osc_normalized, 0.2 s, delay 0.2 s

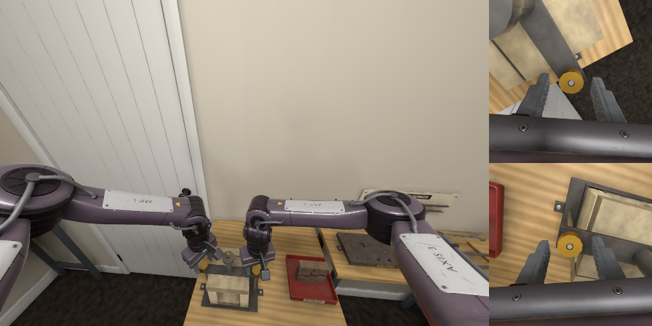R 454 -82 186, 0 0 -100, -15 99 0, 48. L 490 108 188, -1 1 -100, -70 71 1, 48. Base. Camera 149 -9 817, 86 -9 -51, -10 -99 0

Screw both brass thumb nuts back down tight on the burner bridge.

[-0.142, -0.077, 0.114, 0.003, -0.001, 0.195, 0.12, -0.170, 0.145, 0.114, 0.000, -0.001, 0.058, 0.13, 0.000, 0.000, 0.000]
